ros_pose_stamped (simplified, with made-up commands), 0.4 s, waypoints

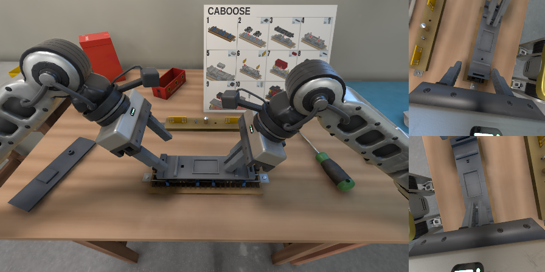R 328 -57 66, 0 44 -90, 100 -1 0, 8. L 342 85 96, 1 -50 -87, -100 -3 0, 68. Base. Head 0 48. Camera 119 0 387, 67 0 -74, 0 -100 0
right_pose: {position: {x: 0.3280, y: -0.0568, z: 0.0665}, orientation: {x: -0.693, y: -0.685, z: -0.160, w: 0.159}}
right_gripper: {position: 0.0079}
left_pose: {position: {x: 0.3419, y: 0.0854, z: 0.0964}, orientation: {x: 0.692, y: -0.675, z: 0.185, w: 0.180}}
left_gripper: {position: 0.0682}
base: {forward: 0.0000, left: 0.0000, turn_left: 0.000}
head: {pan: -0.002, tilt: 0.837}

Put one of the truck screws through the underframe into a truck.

right_pose: {position: {x: 0.3280, y: -0.0568, z: 0.0667}, orientation: {x: -0.693, y: -0.685, z: -0.161, w: 0.158}}
right_gripper: {position: 0.0190}
left_pose: {position: {x: 0.3419, y: 0.0854, z: 0.0963}, orientation: {x: 0.691, y: -0.675, z: 0.185, w: 0.179}}
base: {forward: -0.0002, left: 0.0000, turn_left: 0.000}
